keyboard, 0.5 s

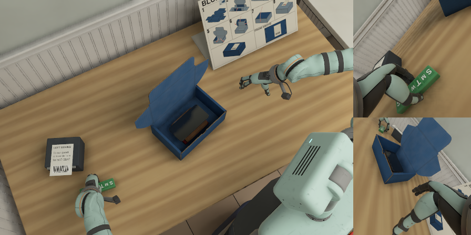R 263 1195 639, 0 100 0, -95 0 32, 81, tips 13 -10 103, 17 89 104, 4 89 105. L -304 1308 309, 0 100 0, 34 0 -94, 28, tips 13 -18 104, 17 -59 105, 3 -59 105. Base. Camera 1323, -2 91 41, 100 2 0

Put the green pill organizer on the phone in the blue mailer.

R> x1 L> r29 s1 x15 thumb 1 -1 0 index 1 2 0 middle 0 2 0
